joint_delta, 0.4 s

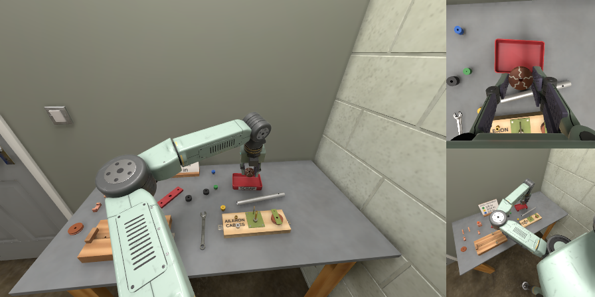R joints -42 104 80 103 90 86 -63, 778 -111 123, 32 -5 -95, -1 -100 5, 40. Torso joints 600. Base. Camera 246 0 549, 86 0 -51, 0 -100 0

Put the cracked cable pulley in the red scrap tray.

R546474562423554465560495
